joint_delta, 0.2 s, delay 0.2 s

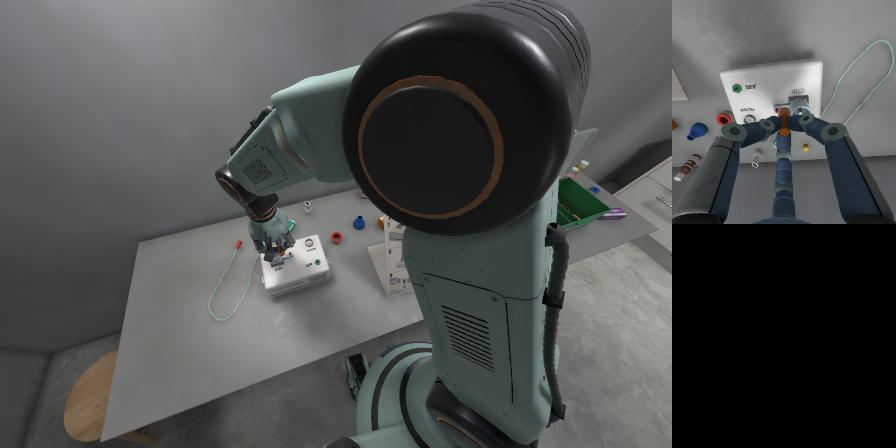R joints -39 20 106 -7 48 -18, 360 289 202, 1 -2 -100, 48 88 -1, 8, tips 0 -11 146, 11 6 146, -10 6 146. Torso joints 290. Base. Camera 42 196 730, 56 -11 -82, -20 -98 0

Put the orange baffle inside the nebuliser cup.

R485547439492512663492t501504498i494497497m506497497 B500500500
